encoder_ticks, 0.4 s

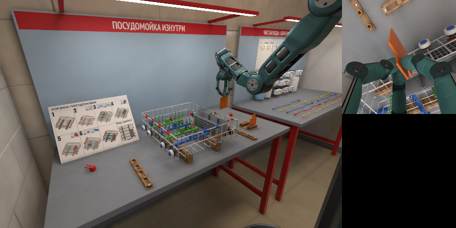R joints 26 30 95 -35 -99 -137, 477 -264 256, -3 -3 -100, -12 99 -2, 0, tips 0 -7 150, 10 6 152, -6 3 150. Torso joints 828. Base. Camera 135 744 505, 57 -75 -34, -81 -59 -4
2338,2390,3124,1648,926,492,0,0,-7,150,10,6,152,-6,3,150,828,0,0,2048

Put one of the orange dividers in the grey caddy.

2193,2438,3077,1576,843,576,17,0,10,139,-17,-10,131,17,-10,132,828,0,0,2048
